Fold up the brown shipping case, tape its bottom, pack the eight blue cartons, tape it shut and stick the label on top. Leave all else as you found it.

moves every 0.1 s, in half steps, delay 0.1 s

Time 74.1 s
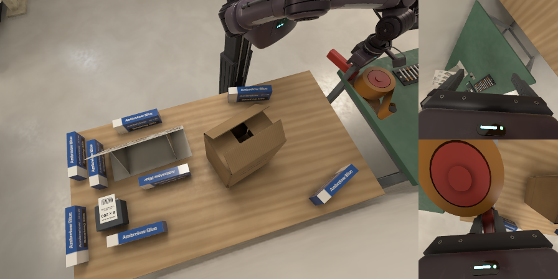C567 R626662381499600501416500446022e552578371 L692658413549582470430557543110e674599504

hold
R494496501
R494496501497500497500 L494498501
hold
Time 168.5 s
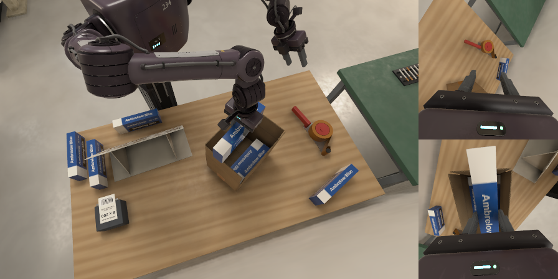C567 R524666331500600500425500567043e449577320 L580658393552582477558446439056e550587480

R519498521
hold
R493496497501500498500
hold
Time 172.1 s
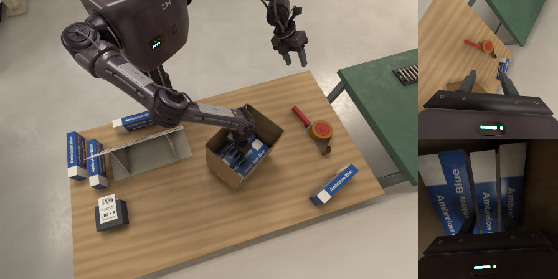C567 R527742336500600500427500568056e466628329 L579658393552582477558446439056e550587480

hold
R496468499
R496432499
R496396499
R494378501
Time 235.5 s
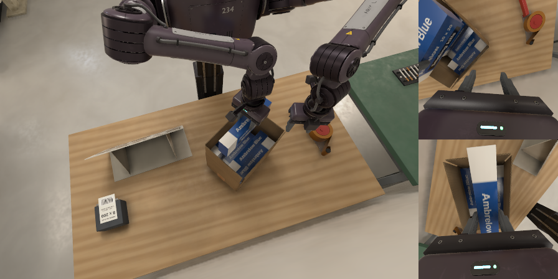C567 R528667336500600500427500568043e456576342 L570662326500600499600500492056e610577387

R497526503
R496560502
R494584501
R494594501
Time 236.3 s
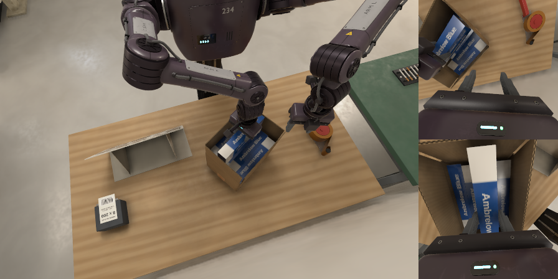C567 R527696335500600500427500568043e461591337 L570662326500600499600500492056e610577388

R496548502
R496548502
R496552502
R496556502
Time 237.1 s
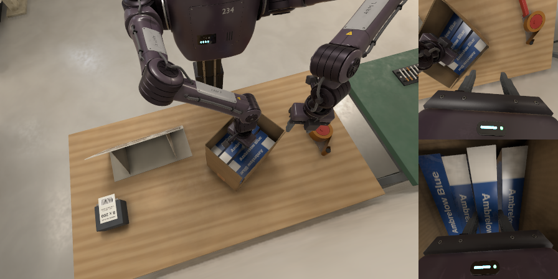C567 R527719335500600500427500568043e466605335 L570662326500600499600500492056e610577388

hold
hold
hold
R493498505502500501500
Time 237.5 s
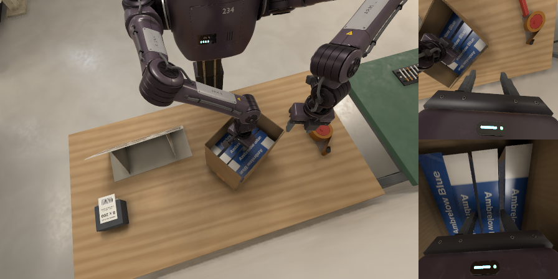C567 R527720335501600499427501568055e466606335 L570662326500600499600500492056e610577388

hold
hold
hold
R493464505
R493428505
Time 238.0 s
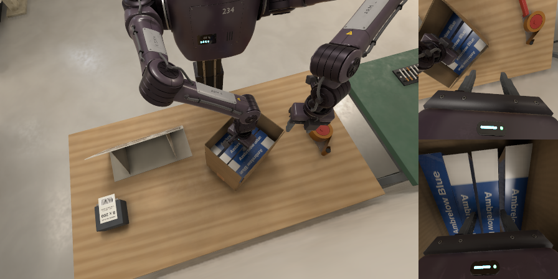C567 R527719335501600499427501568055e466606335 L570662326500600499600500492056e610577388

R495394503
R492378501501502498460e471428507
R467386484508506491460e426434502
R438410465512510482460
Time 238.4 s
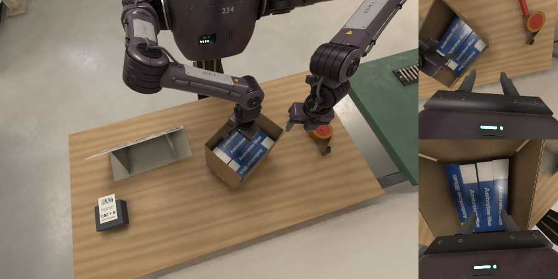C567 R526696335502600500428501569056e460593336 L570662326500600499600500492056e610577388

R409448450517514473500
R391480441521518468460
R387500437523520465471
R390506439523518465500e366540539
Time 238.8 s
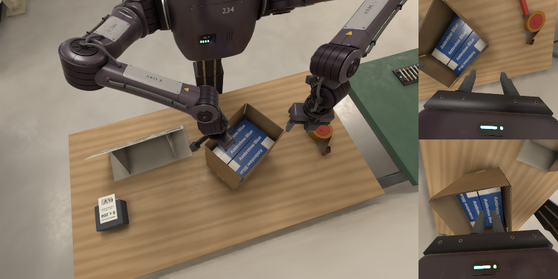C567 R506686323524596512437506578016e427590337 L570662326500600499600500492056e610577387

R391510441525518466500e394534543
R394512440525518469500e421538537
R397516440525516469500e452538525
R403516442525514472500e475536508
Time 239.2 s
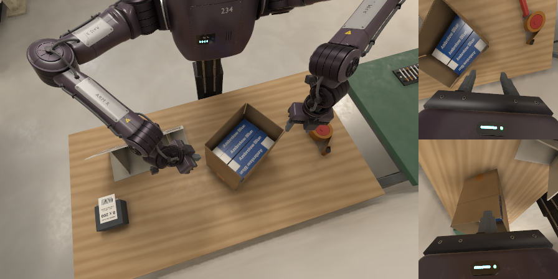C567 R482689309549584524450505586000e402599346 L570662326500600499600500492056e610577388

R421512454520512478500e498528499
R447508470513510484500
R474504487506504492500
hold
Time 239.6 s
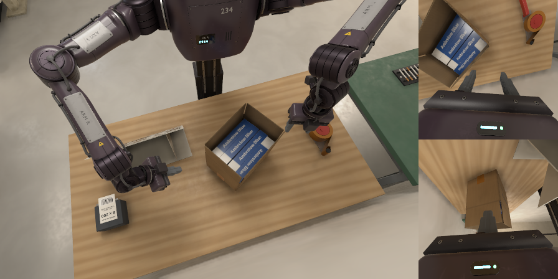C567 R466692299564571530458500591000e398605348 L570662326500600500600500492056e610577388

hold
hold
hold
hold
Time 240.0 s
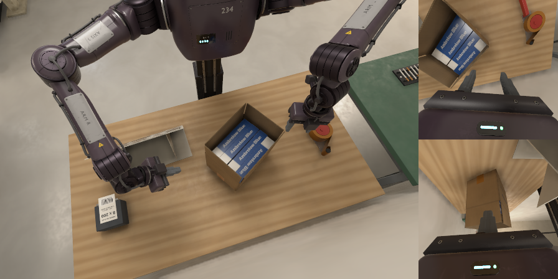C567 R467691300564571530457500590000e398605347 L570662326500600499600500492056e610577388

R500498500
R502498501
R503498503
hold
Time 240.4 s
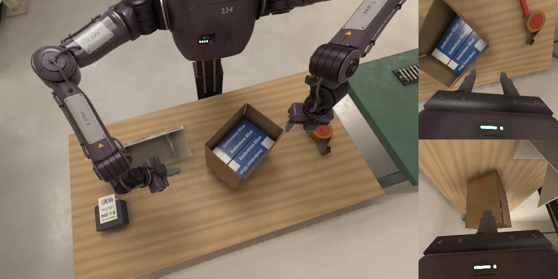C567 R467692299564571530457500590000e398605347 L570662326500600499600500492056e610577388

hold
hold
B500499504
B498496516
B495491532
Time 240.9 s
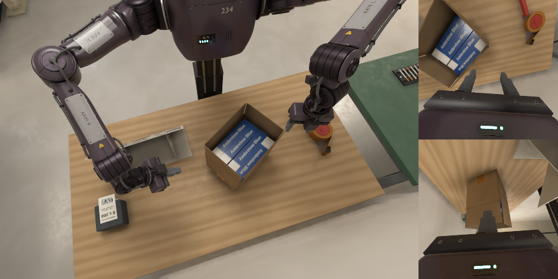C567 R467692299564571531457500590000e399605347 L570662326500600499600500493056e610577388

B493487547
B492484558
B491482565
B491482567
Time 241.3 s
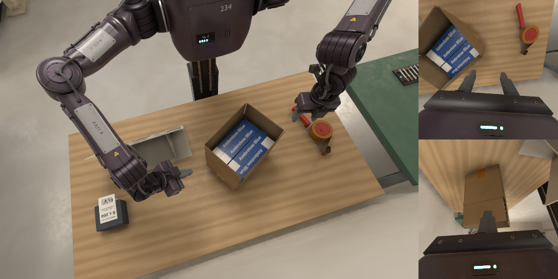C567 R480691298559571539445500584000e405605336 L578662339500600500600500506056e610577405

B491483564
B492485556
B494488544
B496492529
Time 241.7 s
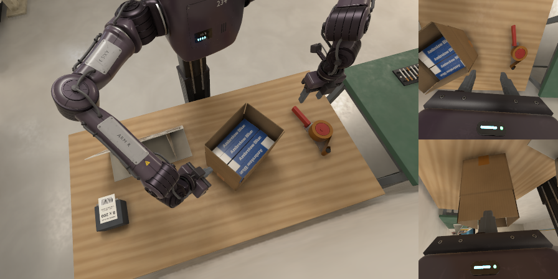C567 R498691300551571549430500571000e418605323 L586662359500600499597500525056e604577430

B498496513
hold
hold
hold
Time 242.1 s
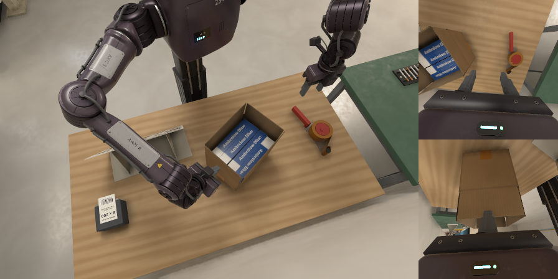C567 R502692301548571552426500568000e421605319 L588662364501600499595500530056e602577436

hold
hold
R496496505 L481510492500492500540
R493496505500502500500 L462526477500484500540
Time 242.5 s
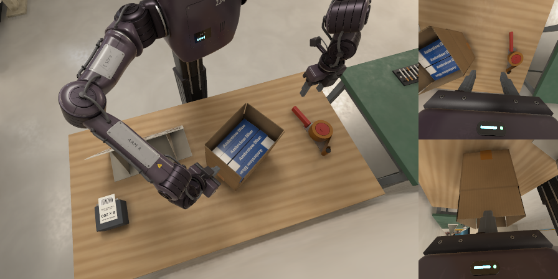C567 R503692301548571552426500568000e421605319 L588662364500600500595500530056e602577436

R493498502 L445538460500476500540
L431546449500468500540
L423552446500464500540
L422554447499464502540
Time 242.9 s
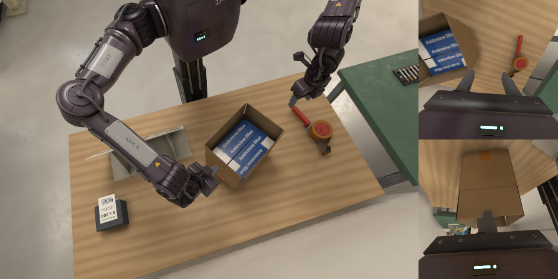C567 R502691301548571552427500568000e420605320 L577670356501600500588499547069e600580424

L425550450499466502500e464528420
L433544456499470502500
L450534467498478499500
L465524480498484499500
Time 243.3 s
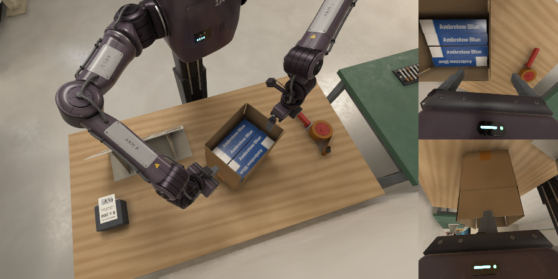C567 R501691301548571552427500568000e420605320 L561682344500600501574500568109e592586406

L483510492499492502500
L497502500
hold
hold
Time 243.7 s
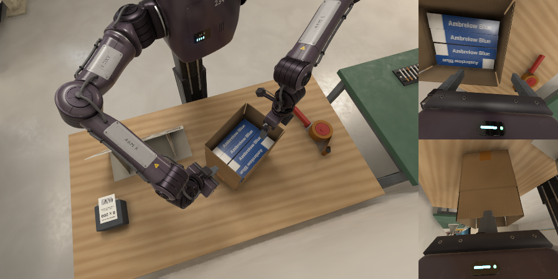C567 R501691301548571552427500568000e420605320 L556685340500600500568500573109e590589402

hold
L500498503
hold
L502498504
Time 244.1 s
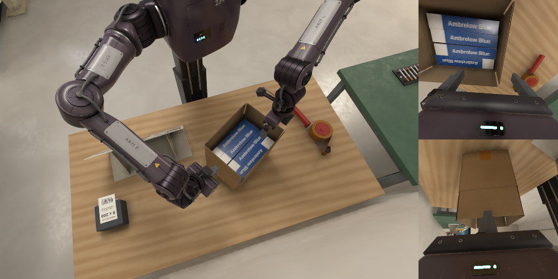C567 R501691301548571552427500568000e420605320 L556685341500600500569500573109e590589402

hold
hold
L502498504
hold
L503512503
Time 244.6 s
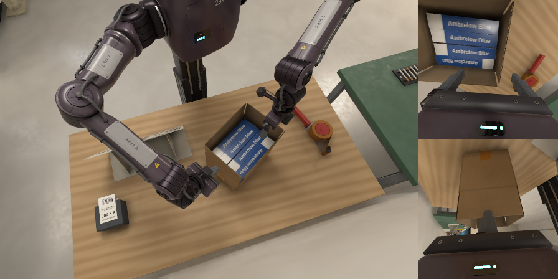C567 R501691301548571552427500568000e420605320 L556685341500600500569500573109e590588402

R501498506 L507538498
R499498507 L516556490500498500500
R501498506 L528556479
L535542472498500499500
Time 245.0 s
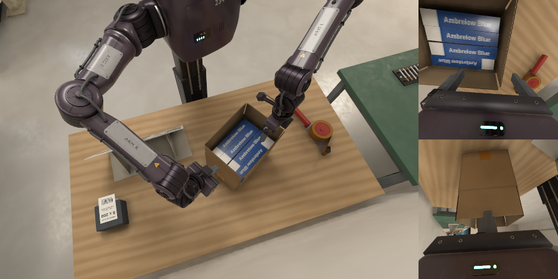C567 R501691301548571552427500568000e419605320 L558692339500600500568500573109e590593400

L537520470
L515506491
L478500524
L447498553e507494508
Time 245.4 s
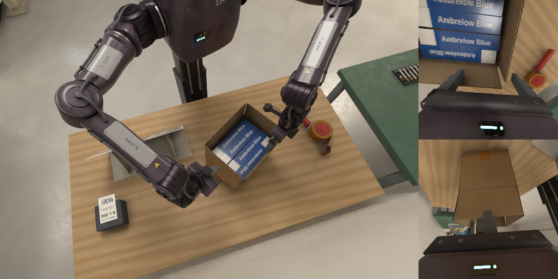C567 R502691301548571552427500568000e419605320 L564698334500600500568500573109e588597397

L431498570e505494507
L424498575e505496507
L420500577
L421500575
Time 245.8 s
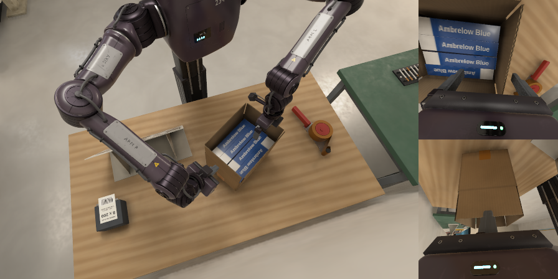C567 R501691301548571552427500568000e419605320 L550698347501600499568500573109e590595400

L423500577
L432498568
L446498554
R505512509 L477500522
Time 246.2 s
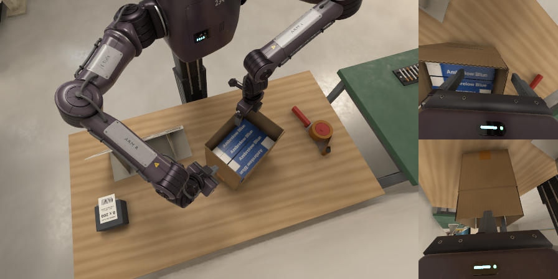C567 R501691301548571552427500568000e419605320 L533698362501600499568500573109e589596398

R513536516 L515502484e500496500
R521548522 L541502459e505494507
R524544527 L550502448e502496504
R526532531 L534502448
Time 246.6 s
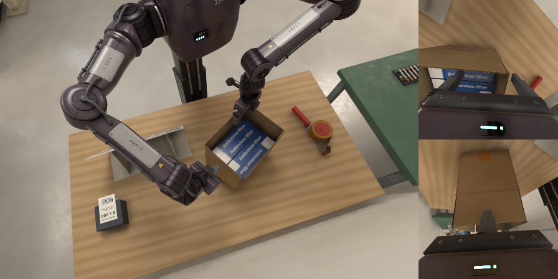C567 R504698304548571552427500568000e422609319 L534699361501600500568500573109e589596398

R528518533 L510500456
R525516536 L490502464
R527518537 L482504468
R528526535 L478508470
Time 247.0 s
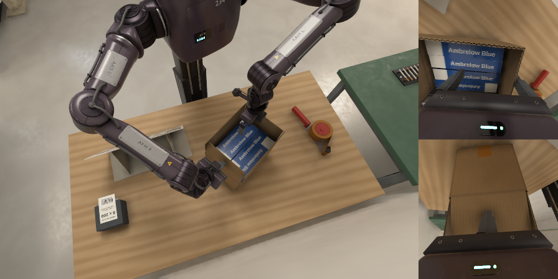C567 R509704309548571551427500569000e423612319 L537699350500600500568500573110e586597395

R527534530 L477514468
R518542522 L477518468
R508546512 L477524468
R503540505 L477530471
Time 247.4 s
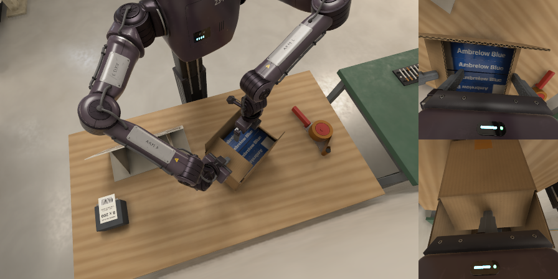C567 R514710315549570552427500568000e426617318 L532702344501600501568499573110e579599389

R497524500 L479534475
L484528482
hold
hold
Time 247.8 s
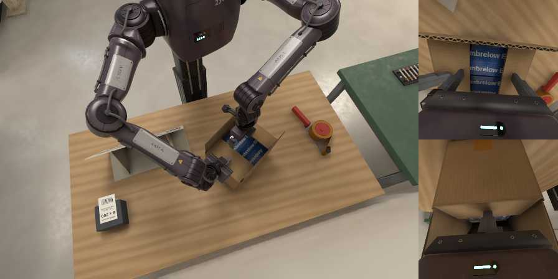C567 R515714316549570552427500568000e428620318 L528708339501600501568499574110e574604385

hold
L494518495
R494500495 L490534490
R484486479 L490538490
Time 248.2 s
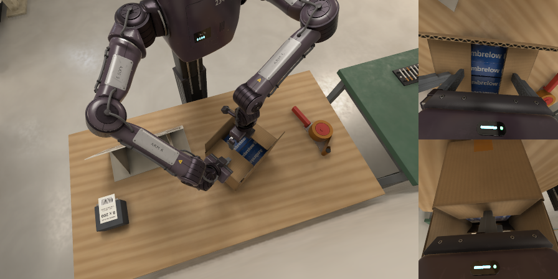C567 R515714316549570552427500568000e428620318 L528710338501600500568499573110e573605384

R473468457 L492534494
R472452436 L494520498
R483444425
R511454419
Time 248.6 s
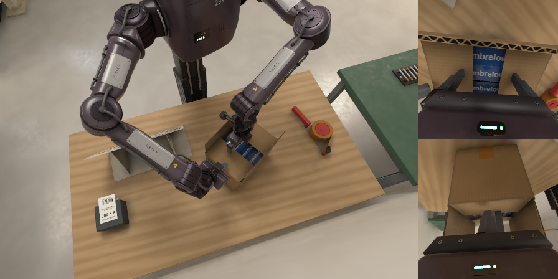C567 R511708307549571552427500568000e427616318 L526716336501600501568499573109e570609383

R541470417
R561482421
R570488433
R572490471
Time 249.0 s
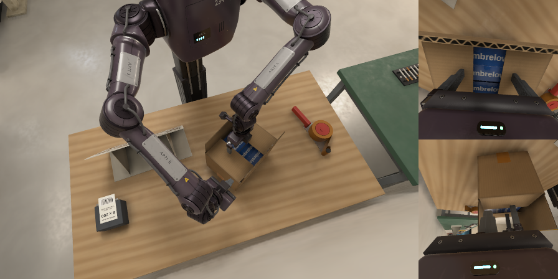C567 R517701289548570552427500568000e445614317 L526716336501600500568499573109e570609383

R572494512
R560498543
R542498559
R510496557e465488492
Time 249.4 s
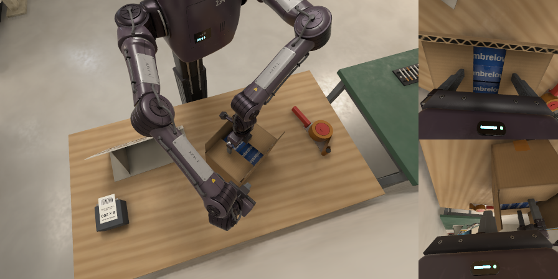C567 R533700288548571552427500568000e459617319 L526716336500600500568500573109e570609383

R484498551
R466502545
R461510543
R462518541
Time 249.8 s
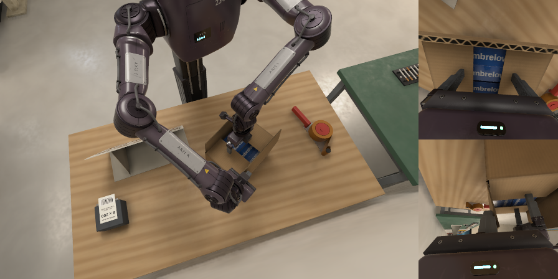C567 R532700298549571551427501568000e447615317 L526716336500600500568500573109e570609383

R461530543
R466542539
R472550531 L500498503499498502500
R481550523 L503474505496488505500
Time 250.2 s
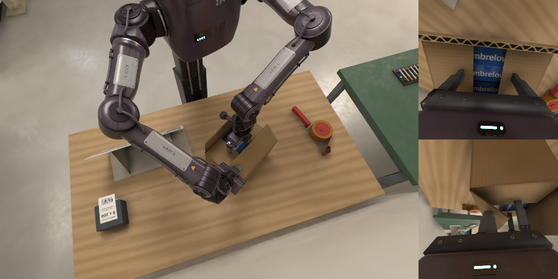C567 R525706305549571550428502569000e437617317 L526716336500600500568500573109e570609383

R488550518 L508442512491476511500
R493536512 L516418518488456521500e580470554
L521408525488436531500
L526416529489420542500
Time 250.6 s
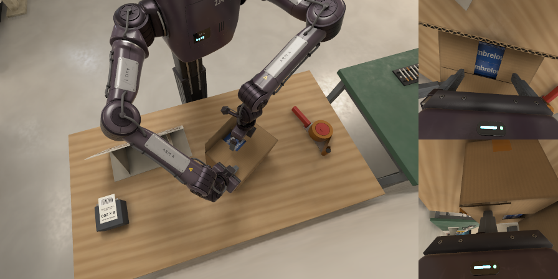C567 R523713307549570551427501569000e437621317 L527705338492600494553509584109e581605390

L526428531489408552500
L522440536491402559500e597540647
L516450541493404563500
L502470548497416564500
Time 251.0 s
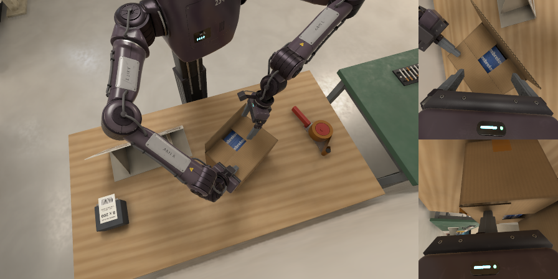C567 R523713307549570551427501568000e437621317 L533689344468590471483524595109e605609417

L491490552502430561500
L489524542504454547500
L493556525503474528500
L502564504500488513500
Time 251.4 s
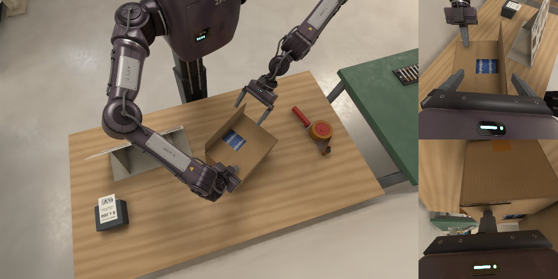C567 R523713307549571551427501569000e438621317 L532687354453573450431505572109e612620445

L514554488e496518492
L525538479
L534524471
L534526471500500500500
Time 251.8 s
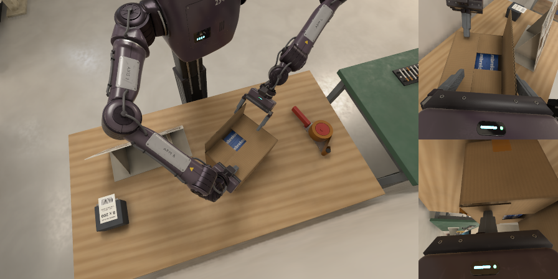C567 R523713307549570551427501568000e438621317 L535699352452570448427500568110e611625446

L534534471
L534544474
L526554480
L515558491
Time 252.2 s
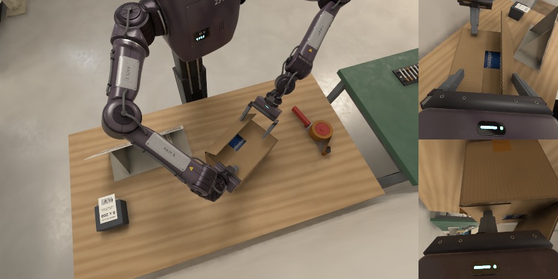C567 R523713307549570551427501569000e438621317 L541705346450570448427499568110e610627443

L506552499
L503534503
hold
L501512506
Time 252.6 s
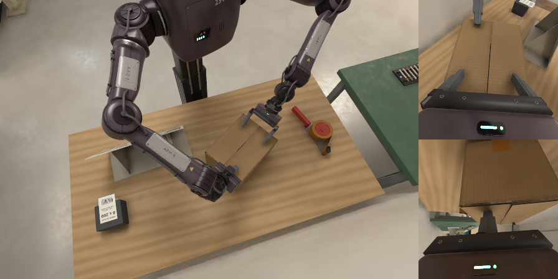C567 R523713307549570551427501568000e438621317 L542713345451569448427499568109e609631441

hold
hold
R483500489 L501486506e502486494
R466488472 L501458506
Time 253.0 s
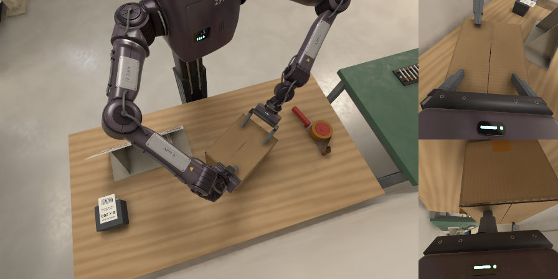C567 R523713307549570551427501568000e438621317 L543714345451569447427500568109e609631441

R451468453 L499428502
R443452446 L496412502
R451428455 L494402501
R465408470 L495402503
